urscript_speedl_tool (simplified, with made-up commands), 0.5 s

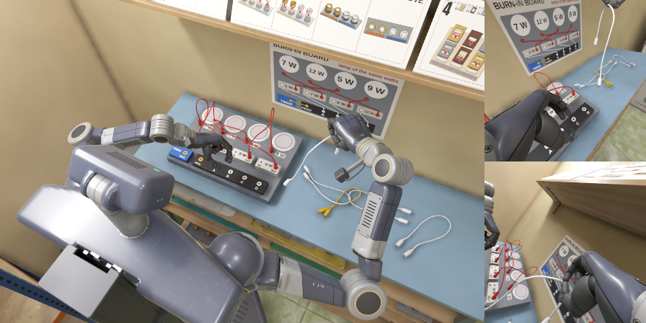R 171 850 630, -22 83 51, -33 -56 76, 0, tips 17 39 107, 19 52 108, 7 45 62, -10 43 56, -22 42 51. L -161 1018 667, 28 89 -35, -77 -1 -63, 24, tips 15 -27 124, 24 -66 125, 6 -66 125, -9 -41 66, -22 -39 59. Base. Camera 1202, -8 83 55, 100 9 0

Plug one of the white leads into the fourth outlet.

right: speedl(in_tool([0.054, -0.007, -0.013, -0.17, 0.15, -0.20]), a=5)
right: rq_move(255)
right: set_thumb([0.000, 0.000, 0.000])
right: set_index([0.000, 0.000, 0.000])
right: set_middle([0.000, 0.000, 0.000])
right: set_ring([0.000, 0.000, 0.000])
right: set_little([0.000, 0.000, 0.000])
left: speedl(in_tool([0.241, -0.123, 0.133, -0.01, 0.08, 0.00]), a=5)
left: rq_move(191)
left: set_thumb([0.000, 0.000, 0.000])
left: set_index([0.000, 0.000, 0.000])
left: set_middle([0.000, 0.000, 0.000])
left: set_ring([0.000, 0.000, 0.000])
left: set_little([0.000, 0.000, 0.000])
set_base([0.000, 0.000, 0.000])
